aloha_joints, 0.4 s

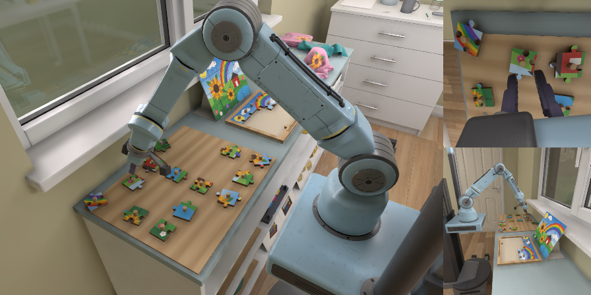R joints -16 44 0 103 -6 11 2, 630 166 881, 38 10 -92, 26 -97 0, 25. Torso joints 530. Base. Camera 72 604 1504, 40 -67 -63, -86 -51 0
[-0.285, 0.765, 0.002, 1.800, -0.111, 0.195, 0.037, 0.34, 0.530, 0.000, 0.000, 0.000]

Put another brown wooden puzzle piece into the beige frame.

[-0.631, 0.890, -0.256, 1.577, -0.099, 0.299, 0.401, 0.34, 0.530, 0.000, 0.000, 0.000]
